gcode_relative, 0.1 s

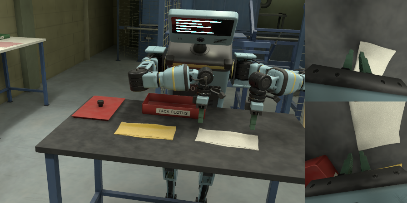R 438 36 47, 2 -1 -100, 100 -10 2, 20. L 459 264 48, 1 0 -100, 100 -8 1, 17. Base. Camera 1711 5 578, -93 -14 -34, -17 99 4

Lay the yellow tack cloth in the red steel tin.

T1 G91 G1 X1.3 Y-22.2 Z1.7 A-0.1 B-0.1 C0.4 S22.7
T2 G91 G1 X-0.4 Y-21.8 Z1.4 A0.0 B-0.1 C0.5 S20.4
